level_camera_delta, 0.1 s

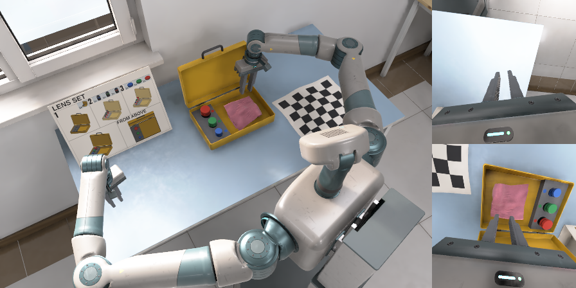R 91 1315 1121, -12 99 -6, -87 -14 -47, 29. L -401 1305 598, 1 100 0, -73 1 -68, 22. Base. Camera 1432, -2 84 54, 100 3 0

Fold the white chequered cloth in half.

R500500500 L500500500500500500500 B496477487
